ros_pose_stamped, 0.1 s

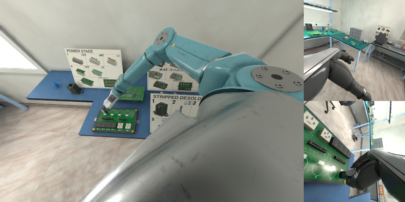R 524 -85 886, 49 13 -86, -23 97 2, 23, tips 15 27 124, 21 65 125, 4 66 126. L 421 297 1185, 76 11 -64, 15 -99 0, 96, tips 15 12 123, 21 -106 124, 4 -106 125. Base. Head -44 56. Camera 90 -49 1448, 40 -38 -83, -69 -72 0
right_pose: {position: {x: 0.5242, y: -0.0849, z: 0.8859}, orientation: {x: -0.108, y: 0.958, z: 0.040, w: 0.261}}
right_gripper: {position: 0.0232}
right_thumb: {thumb_x: 0.0153, thumb_y: 0.0270, thumb_z: 0.1240}
right_index: {index_x: 0.0205, index_y: 0.0648, index_z: 0.1253}
right_middle: {middle_x: 0.0037, middle_y: 0.0655, middle_z: 0.1255}
left_pose: {position: {x: 0.4206, y: 0.2968, z: 1.1847}, orientation: {x: -0.904, y: -0.066, z: -0.421, w: 0.030}}
left_gripper: {position: 0.0960}
left_thumb: {thumb_x: 0.0152, thumb_y: 0.0120, thumb_z: 0.1231}
left_index: {index_x: 0.0212, index_y: -0.1056, index_z: 0.1243}
left_middle: {middle_x: 0.0041, middle_y: -0.1062, middle_z: 0.1253}
base: {forward: 0.0000, left: 0.0000, turn_left: 0.000}
head: {pan: -0.762, tilt: 0.979}

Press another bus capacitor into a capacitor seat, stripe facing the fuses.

right_pose: {position: {x: 0.5264, y: -0.0907, z: 0.8954}, orientation: {x: 0.009, y: 0.972, z: 0.021, w: 0.232}}
right_gripper: {position: 0.0077}
right_thumb: {thumb_x: 0.0160, thumb_y: 0.0492, thumb_z: 0.1170}
right_index: {index_x: 0.0200, index_y: 0.0508, index_z: 0.1210}
right_middle: {middle_x: 0.0043, middle_y: 0.0565, middle_z: 0.1224}
base: {forward: -0.0001, left: 0.0000, turn_left: 0.000}
